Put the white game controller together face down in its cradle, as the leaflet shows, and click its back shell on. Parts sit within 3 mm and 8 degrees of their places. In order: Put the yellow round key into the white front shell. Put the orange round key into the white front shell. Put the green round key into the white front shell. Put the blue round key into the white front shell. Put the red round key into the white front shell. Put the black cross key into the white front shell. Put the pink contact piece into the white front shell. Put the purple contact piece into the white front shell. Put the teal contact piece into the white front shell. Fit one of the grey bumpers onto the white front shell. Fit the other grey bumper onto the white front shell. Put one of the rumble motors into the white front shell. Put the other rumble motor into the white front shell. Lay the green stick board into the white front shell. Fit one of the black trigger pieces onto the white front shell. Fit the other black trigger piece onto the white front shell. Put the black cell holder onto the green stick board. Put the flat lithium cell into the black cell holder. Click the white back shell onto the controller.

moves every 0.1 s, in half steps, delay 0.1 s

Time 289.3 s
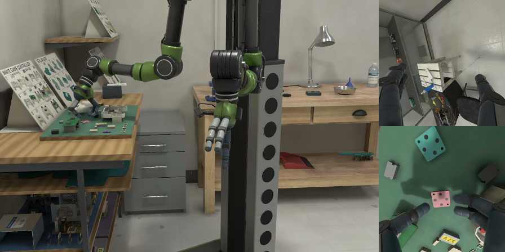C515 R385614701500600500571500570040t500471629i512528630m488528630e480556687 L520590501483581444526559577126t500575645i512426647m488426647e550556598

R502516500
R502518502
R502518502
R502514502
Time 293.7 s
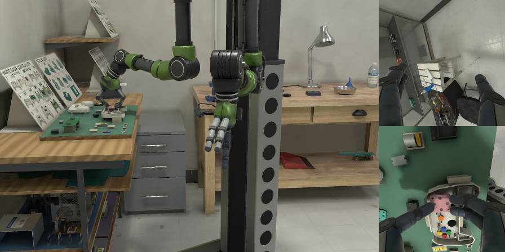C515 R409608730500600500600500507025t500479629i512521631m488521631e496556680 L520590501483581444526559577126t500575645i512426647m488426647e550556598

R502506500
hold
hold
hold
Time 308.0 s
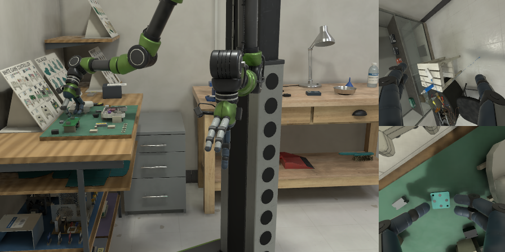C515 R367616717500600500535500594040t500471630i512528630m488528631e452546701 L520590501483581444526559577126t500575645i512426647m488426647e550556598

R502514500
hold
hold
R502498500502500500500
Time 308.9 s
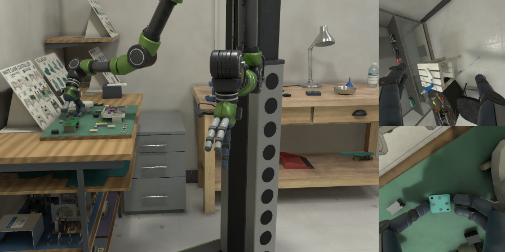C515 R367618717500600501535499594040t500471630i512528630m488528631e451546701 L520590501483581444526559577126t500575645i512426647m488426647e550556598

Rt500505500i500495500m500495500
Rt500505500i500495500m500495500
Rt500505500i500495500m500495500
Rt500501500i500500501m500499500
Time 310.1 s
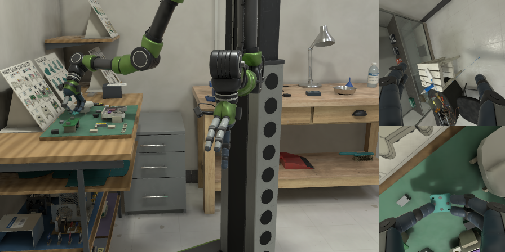C515 R369610717500600501545499589025t500479629i512521631m488521631e455548699 L520590501483581444526559577126t500575645i512426647m488426647e550556598

R602446473500578500500
R614464470500586500500
R620482468498590500500
R622494468500590500500
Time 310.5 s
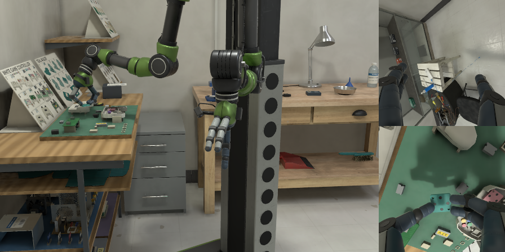C515 R385601713500600501579499562025t500479629i512521631m488521631e475555691 L520590501483581444526559577126t500575645i512426647m488426647e550556598

R622506470500584500500
R618514470500574502500
R597526475500558502500
R567536483500538500500
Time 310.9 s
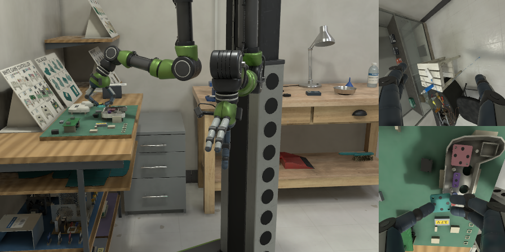C515 R405603707500600500598500519025t500479629i512521631m488521631e499556681 L520590501483581444526559577126t500575645i512426647m488426647e550556598

R536534492502520500500
R514524499
hold
hold
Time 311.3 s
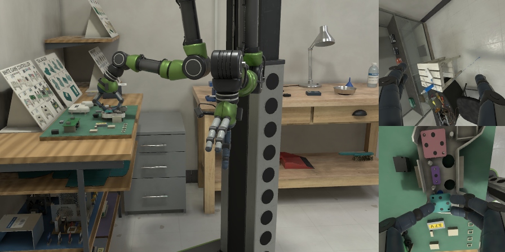C515 R411608706500600500600500506025t500479629i512521631m488521631e509555677 L520590501483581444526559577126t500575645i512426647m488426647e550556598

hold
hold
hold
hold
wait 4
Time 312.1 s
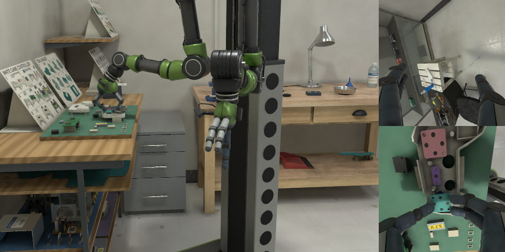C515 R411608706500600501600500507025t500479629i512521631m488521631e509555677 L520590501483581444526559577126t500575645i512426647m488426647e550556598

R500500500
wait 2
R500504502498500500500
R502510502
R502510500
R502510500
hold
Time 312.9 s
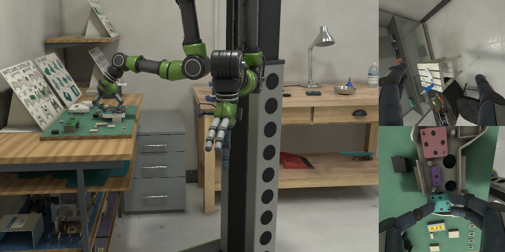C515 R411609706500600500600500506025t500479629i512521631m488521631e509555677 L520590501483581444526559577126t500575645i512426647m488426647e550556598

hold
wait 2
Rt500502500i500499500m500499500
Rt500499500i500499500m500499500
Rt500498500i500502500m500502500
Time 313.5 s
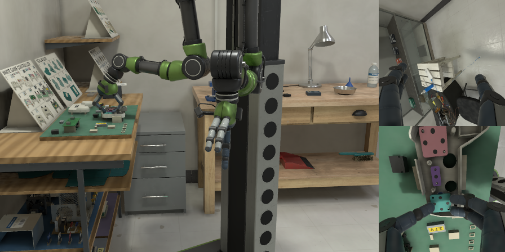C515 R411610706500600500600500507025t500479629i512521631m488521631e509555677 L520590501483581444526559577126t500575645i512426647m488426647e550556598

Rt500497500i500503500m500503500
Rt500497500
Rt500497500
hold
hold
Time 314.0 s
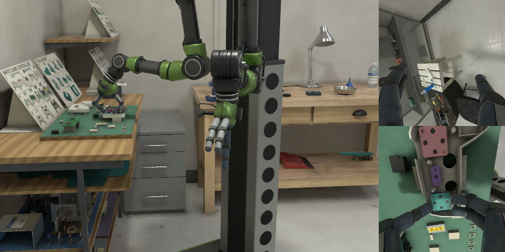C515 R411610706500600500600500507031t500475629i512524631m488524631e509555677 L520590501483581444526559577126t500575645i512426647m488426647e550556598

R500492500
R500478500t500499501
R500468500
R502464502
R502470502
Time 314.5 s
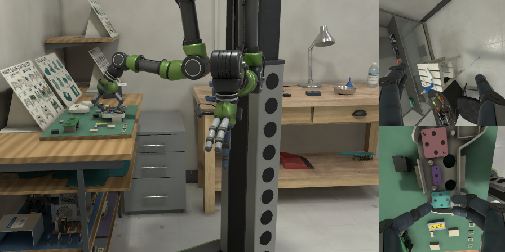C515 R411607706500600500600500507033t500474630i512524631m488524631e509555677 L520590501483581444526559577126t500575645i512426647m488426647e550556598

R502480502
hold
hold
hold
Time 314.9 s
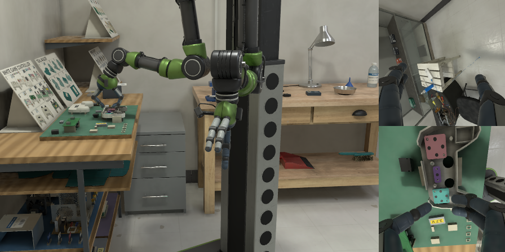C515 R411603706500600500600500506033t500474630i512524631m488524631e509555677 L520590501483581444526559577126t500575645i512426647m488426647e550556598

hold
R502500500t500494506i500506506m500506506
Rt500479514i500521514m500521514
Rt500462516i500538516m500538516
Rt500463509i500541508m500541508
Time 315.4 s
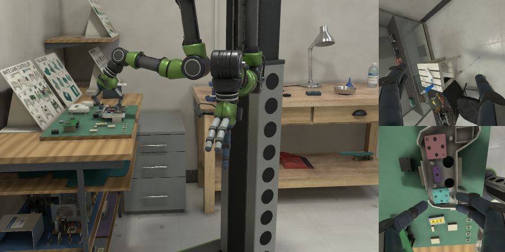C515 R411603706500600500600500507061t500460641i512538642m488539642e509555677 L520590501483581444526559577126t500575645i512426647m488426647e550556598

hold
Rt500487499i500513499
hold
Ri500501500
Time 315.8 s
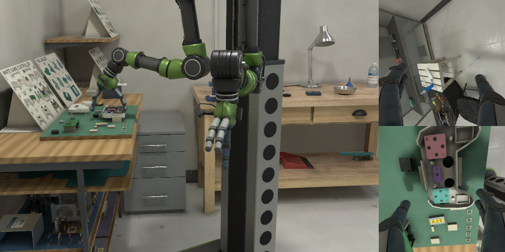C515 R411603706500600500600500507126t500427646i512574647m488573647e509555677 L520590501483581444526559577126t500575645i512426647m488426647e550556598

Rt500504500i500495500m500495500
R500494502t500512500i500488500m500488500
R500488502i500489499m500488500
R500482502t500510499i500490499m500489500
R498476500t500510499i500489500m500489500
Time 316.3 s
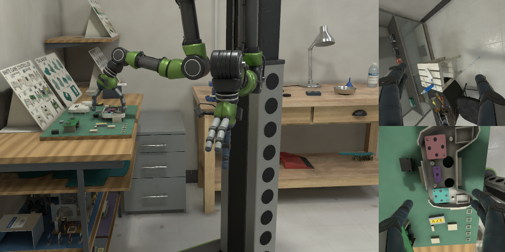C515 R411603706500600500600500507110t500436646i512563647m488562647e509555677 L520590501483581444526559577126t500575645i512426647m488426647e550556598

R494470500t500510500i500488500m500488500
R488464497t500511500i500488500m500489500
R480462497498498500500t500512500i500488500m500488500
R472460497t500511500i500488500m500488500
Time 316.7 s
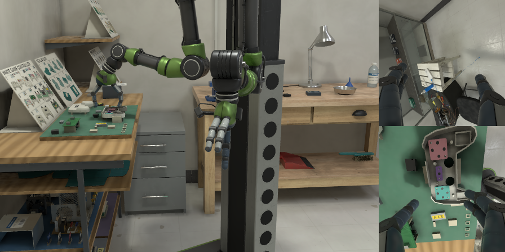C515 R410598706500600500600500506084t500448646i512550647m488549647e507555678 L520590501483581444526559577126t500575645i512426647m488426647e550556598

R462460496500498500500t500511500i500488500m500488500
R454466494500498500500t500512500i500488500m500488500
R448472491500496500500t500512500i500488500m500488500
R444478491t500512500i500488500m500488500
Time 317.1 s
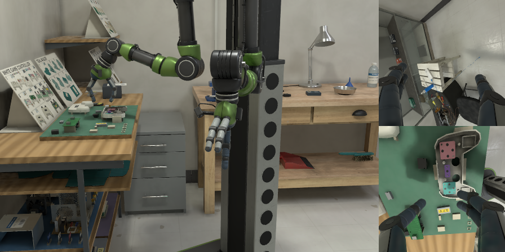C515 R404592705500600500600500508056t500462646i512536647m488535647e501556680 L520590501483581444526559577126t500575645i512426647m488426647e550556598

R442482491500496500500t500513500i500488500m500488500
R440486491t500503499i500498499m500498499
R438490491500498500500t500506498i500496499m500495499
R438494491500496500500t500501500i500499500m500499500
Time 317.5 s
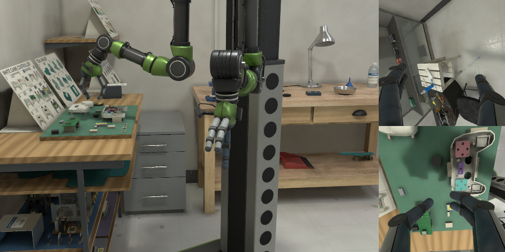C515 R394589703500600500600500510030t500476646i512523647m488522647e492556684 L520590501483581444526559577126t500575645i512426647m488426647e550556598

R440496493t500505500i500497500m500496500
R440498491t500505499i500496499m500496499
R440500491500498502500t500502500i500498500m500498500
R440500491500496502500t500501500m500499500
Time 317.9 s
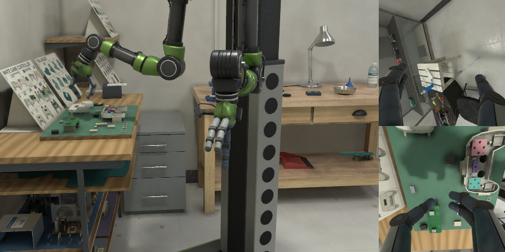C515 R384588702501600500599499511023t500480645i512521646m488519646e482556686 L520590501483581444526559577126t500575645i512426647m488426647e550556598

R440500491t500503500i500498500m500497500
R438500491t500500501i500501500m500500501
R440504491500498500500t500503500i500498500m500498500
R440506491t500498501i500499501m500502501
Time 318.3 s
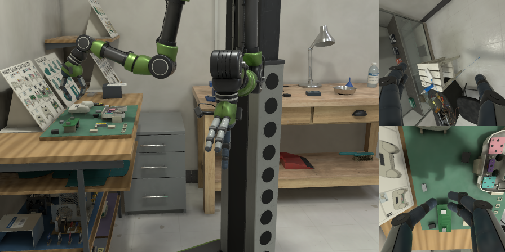C515 R372589700500600500599500513020t500481645i512520646m488517647e470554687 L520590501483581444526559577126t500575645i512426647m488426647e550556598

R442510491500498500500m500501500
R444516491
R456528494500498502500t500499500m500501500
R470540496
